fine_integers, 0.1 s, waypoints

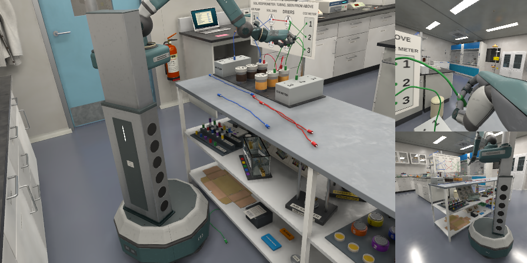R 467 -566 1091, 66 -28 -69, -3 -93 36, 1, tips 18 35 105, 19 57 108, 6 45 63. Base. Camera -1040 -1136 1437, 71 55 -44, 58 -81 -8
46740,-56627,109066,26042,1443,9945,89,1766,3533,10549,1918,5733,10786,616,4511,6319,0,0,0

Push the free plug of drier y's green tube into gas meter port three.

47675,-55950,103611,25403,-576,12945,56,1917,4913,9851,2159,4151,9768,614,4410,6443,0,0,-6
